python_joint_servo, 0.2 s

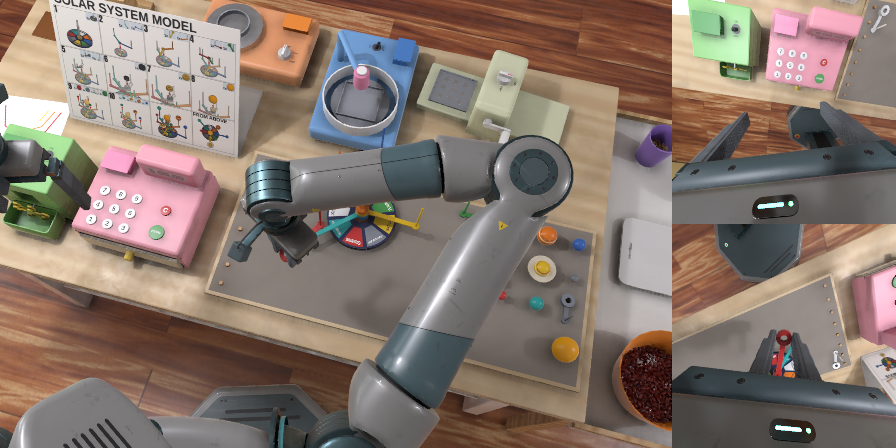R joints 109 40 -98 134 -77 83 -39, 422 -150 204, 0 1 -100, 74 67 0, 28. L joints 107 50 -82 119 -70 102 -108, 493 248 304, 0 0 -100, 0 -100 0, 128. Torso joints 635. Base. Camera 83 -232 1177, 37 -1 -93, -4 -100 -1
right.servo_j([1.895, 0.694, -1.709, 2.345, -1.344, 1.443, -0.684])
right.gripper.move(0.028)
left.servo_j([1.867, 0.873, -1.438, 2.071, -1.227, 1.788, -1.893])
left.gripper.move(0.128)
torso.move(0.635)
base.move(0.000, 0.000, 0.000)

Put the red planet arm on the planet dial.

right.servo_j([1.953, 0.773, -1.754, 2.259, -1.309, 1.460, -0.272])
right.gripper.move(0.000)
left.servo_j([1.866, 0.873, -1.439, 2.072, -1.228, 1.788, -1.893])
